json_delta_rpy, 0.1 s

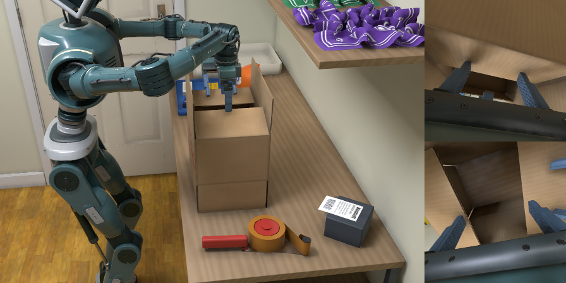R 486 -206 1126, 1 0 -100, 3 100 0, 110. L 485 -89 1094, 3 -65 -76, 100 5 -1, 80. Base. Camera 303 -1585 1828, 8 85 -53, 99 -11 -1

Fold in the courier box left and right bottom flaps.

{"right": {"position": {"x": -0.3, "y": 4.3, "z": -6.2}, "rotation": {"roll": -0.2, "pitch": -1.8, "yaw": -0.2}, "grip": 0.99}, "left": {"position": {"x": 0.1, "y": -0.4, "z": -1.1}}}
